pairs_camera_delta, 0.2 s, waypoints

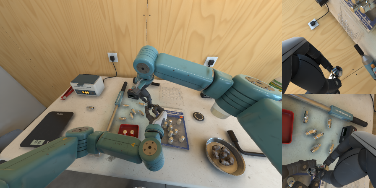R 34 37 462, 46 74 49, -61 -14 78, 2, tips 15 35 124, 17 61 125, 7 44 69. L 45 64 466, -43 -48 77, -90 29 -32, 9, tips 16 -30 124, 16 -62 126, 7 -45 62. Base. Head 6 43. Camera 534, 0 -73 -68

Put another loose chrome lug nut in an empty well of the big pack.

R: position x=+0 y=-3 z=-1 grip=-2 thumb thumb_x=+1 thumb_y=+17 thumb_z=-6 index index_x=+2 index_y=-15 index_z=-5 middle middle_x=+0 middle_y=+0 middle_z=-2 | L: position x=+2 y=+3 z=-4 grip=+2 thumb thumb_x=+0 thumb_y=+1 thumb_z=+0 index index_x=-1 index_y=-1 index_z=+0 middle middle_x=+0 middle_y=+0 middle_z=+0 | base forward=+0 left=+0 turn_left=+0.0
